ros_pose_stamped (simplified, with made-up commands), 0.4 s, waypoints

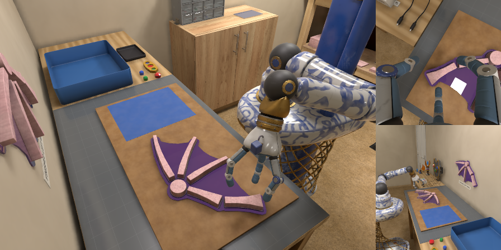R 390 383 113, 38 38 -84, 27 -92 -29, 90, tips 0 -51 147, 43 25 147, -50 30 147. Camera 631 689 624, -20 -73 -65, -95 30 -4
pose: {position: {x: 0.3896, y: 0.3831, z: 0.1127}, orientation: {x: -0.955, y: -0.101, z: -0.219, w: 0.175}}
gripper: {position: 0.0905}
thumb: {thumb_x: 0.0000, thumb_y: -0.0510, thumb_z: 0.1472}
index: {index_x: 0.0434, index_y: 0.0251, index_z: 0.1472}
middle: {middle_x: -0.0505, middle_y: 0.0297, middle_z: 0.1469}

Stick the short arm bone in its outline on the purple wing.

pose: {position: {x: 0.3597, y: 0.3490, z: 0.1798}, orientation: {x: -0.957, y: -0.102, z: -0.197, w: 0.188}}
gripper: {position: 0.1397}
thumb: {thumb_x: 0.0000, thumb_y: -0.0806, thumb_z: 0.1466}
index: {index_x: 0.0698, index_y: 0.0405, index_z: 0.1468}
middle: {middle_x: -0.0690, middle_y: 0.0397, middle_z: 0.1466}
